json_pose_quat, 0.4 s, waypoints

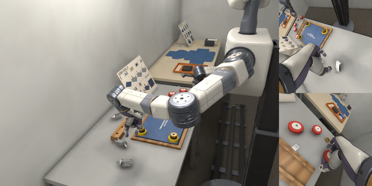R 328 -365 70, 0 0 -100, 23 -97 -1, 28, tips 16 17 107, 16 77 108, 6 43 74, -10 40 66, -22 39 59. L 492 379 183, 11 22 -97, 41 88 25, 28, tips 15 -17 124, 15 -76 125, 6 -44 74, -10 -40 66, -21 -39 59. Base. Camera 88 1218 847, 35 -83 -44, -93 -37 -4
{"right": {"position": [0.328, -0.365, 0.070], "rotation": [0.002, -0.993, -0.115, 0.001], "gripper": 0.028, "thumb": [0.016, 0.017, 0.107], "index": [0.016, 0.077, 0.108], "middle": [0.006, 0.043, 0.074], "ring": [-0.010, 0.040, 0.066], "little": [-0.022, 0.039, 0.059]}, "left": {"position": [0.492, 0.379, 0.183], "rotation": [0.030, 0.216, 0.968, 0.121], "gripper": 0.028, "thumb": [0.015, -0.017, 0.124], "index": [0.015, -0.076, 0.125], "middle": [0.006, -0.044, 0.074], "ring": [-0.010, -0.040, 0.066], "little": [-0.021, -0.039, 0.059]}, "base": [0.000, 0.000, 0.000]}

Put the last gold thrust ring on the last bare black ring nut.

{"right": {"position": [0.327, -0.492, 0.042], "rotation": [0.002, -0.997, 0.078, 0.003], "ring": [-0.010, 0.040, 0.065], "little": [-0.021, 0.039, 0.060]}, "left": {"position": [0.492, 0.379, 0.184]}}
